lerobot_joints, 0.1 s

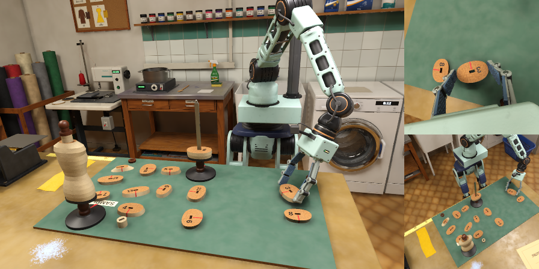R joints -19 45 10 101 -51 49 131, 537 111 42, 20 -43 -88, -91 -42 0, 86. Torso joints 428. Base. Camera 1316 48 517, -90 -24 -36, -24 97 -5
{"j1.pos": -19.1, "j2.pos": 44.9, "j3.pos": 10.5, "j4.pos": 100.5, "j5.pos": -50.6, "j6.pos": 48.8, "j7.pos": 130.8, "grip.pos": 62, "t1.pos": 427.6, "forward.pos": 0.0, "left.pos": 0.0, "turn_left.pos": 0.0}

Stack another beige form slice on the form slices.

{"j1.pos": -17.2, "j2.pos": 40.3, "j3.pos": 11.0, "j4.pos": 100.8, "j5.pos": -46.6, "j6.pos": 52.5, "j7.pos": 128.2, "grip.pos": 55, "t1.pos": 427.7, "forward.pos": -0.1, "left.pos": 0.1, "turn_left.pos": 0.0}
